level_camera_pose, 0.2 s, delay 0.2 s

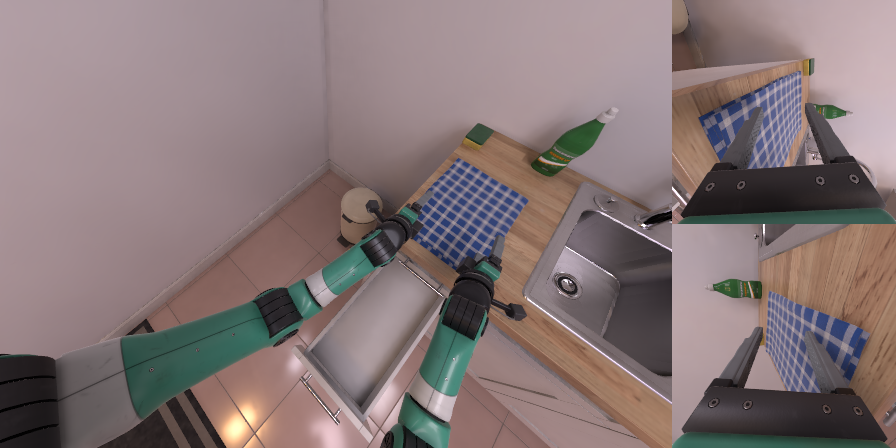R 382 527 200, 63 38 67, -26 92 -28, 61. L 239 527 332, 63 38 68, 26 -92 28, 61. Base. Camera 1503, 0 89 46, 100 0 0
R596632300563538567474592472061 L560632333563538568526408528061 B500500500

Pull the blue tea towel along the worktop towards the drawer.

R597637301563541566472591471061 L562637333563541567528409529061
